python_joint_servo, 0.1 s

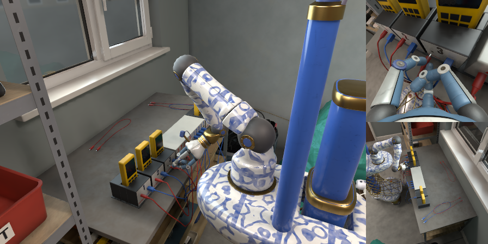R joints 16 58 -33 134 100 84 -43, 403 -77 813, 59 58 -56, 14 -76 -63, 11, tips 0 -9 143, -18 -10 95, -5 9 146. Torso joints 530. Base. Camera -63 696 1501, 42 -78 -47, -89 -46 -4
arm.servo_j([0.275, 1.009, -0.577, 2.342, 1.743, 1.466, -0.742])
arm.gripper.move(0.011)
arm.move_thumb(0.000, -0.009, 0.143)
arm.move_index(-0.018, -0.010, 0.095)
arm.move_middle(-0.005, 0.009, 0.146)
torso.move(0.530)
base.move(0.000, 0.000, 0.000)

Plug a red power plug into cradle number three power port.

arm.servo_j([0.273, 1.009, -0.573, 2.334, 1.743, 1.464, -0.728])
arm.gripper.move(0.008)
arm.move_thumb(0.000, 0.002, 0.136)
arm.move_middle(0.005, -0.012, 0.134)
